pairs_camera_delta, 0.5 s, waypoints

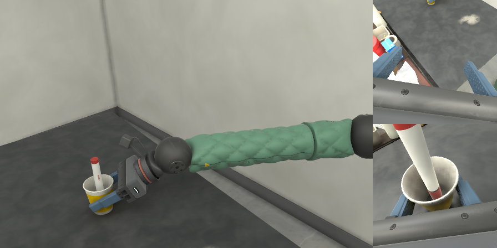R -212 172 890, -88 47 10, -14 -44 89, 63. L -204 222 298, 4 15 99, 97 24 -8, 110. Camera 1326, -5 -89 -45

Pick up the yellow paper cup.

R: position x=+1 y=+0 z=+2 rotation rx=-0.1 ry=+0.1 rz=-0.2 grip=-6 | L: position x=+0 y=+0 z=+0 rotation rx=+0.1 ry=+0.0 rz=+0.1
